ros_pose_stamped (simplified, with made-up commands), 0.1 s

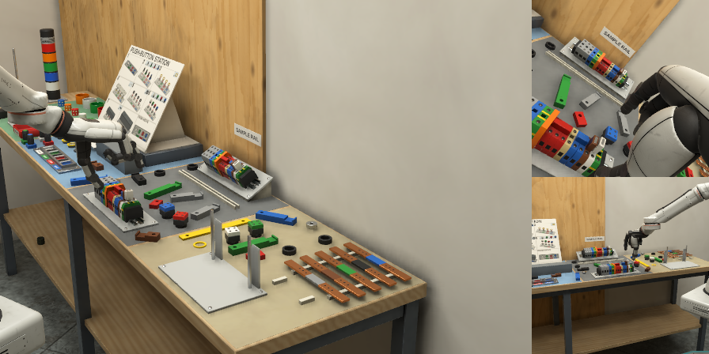R 598 96 913, 28 -12 -95, 88 -36 30, 59, tips 22 16 177, 22 131 178, 9 62 105, -14 57 94, -31 55 85. Base. Camera -608 -1182 1532, 77 53 -34, 56 -83 0
pose: {position: {x: 0.5984, y: 0.0965, z: 0.9130}, orientation: {x: 0.821, y: 0.550, z: 0.082, w: 0.128}}
gripper: {position: 0.0594}
thumb: {thumb_x: 0.0216, thumb_y: 0.0158, thumb_z: 0.1768}
index: {index_x: 0.0220, index_y: 0.1313, index_z: 0.1784}
middle: {middle_x: 0.0090, middle_y: 0.0618, middle_z: 0.1054}
ring: {ring_x: -0.0143, ring_y: 0.0572, ring_z: 0.0941}
little: {little_x: -0.0305, little_y: 0.0555, little_z: 0.0849}
base: {forward: 0.0000, left: 0.0000, turn_left: 0.000}

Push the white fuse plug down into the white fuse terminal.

pose: {position: {x: 0.5981, y: 0.0971, z: 0.9145}, orientation: {x: 0.821, y: 0.551, z: 0.083, w: 0.128}}
gripper: {position: 0.0586}
thumb: {thumb_x: 0.0216, thumb_y: 0.0146, thumb_z: 0.1765}
index: {index_x: 0.0220, index_y: 0.1263, index_z: 0.1784}
middle: {middle_x: 0.0089, middle_y: 0.0618, middle_z: 0.1055}
ring: {ring_x: -0.0144, ring_y: 0.0573, ring_z: 0.0943}
little: {little_x: -0.0304, little_y: 0.0556, little_z: 0.0842}
base: {forward: 0.0001, left: 0.0002, turn_left: 0.000}
